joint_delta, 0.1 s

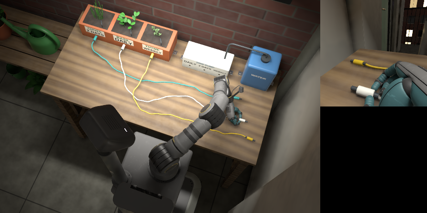R joints 36 64 32 79 110 -98 33, 415 -269 852, 1 -73 -68, -100 -1 0, 4, tips 14 26 91, 15 50 92, 5 36 62. Torso joints 545. Base. Camera -299 -132 2570, 35 14 -93, 34 -94 -1

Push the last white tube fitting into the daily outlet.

R500500500500500500500496t503519488i505480486m500500497
